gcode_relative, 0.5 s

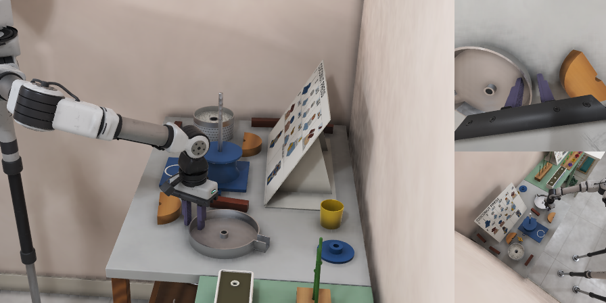R 776 1 16, 1 0 -100, -98 18 -1, 28. Base. Camera 1325 -1296 961, -30 83 -47, 94 35 2

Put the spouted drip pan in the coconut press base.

G91 G1 X0.0 Y0.0 Z0.0 A0.0 B0.0 C0.0 S0.4
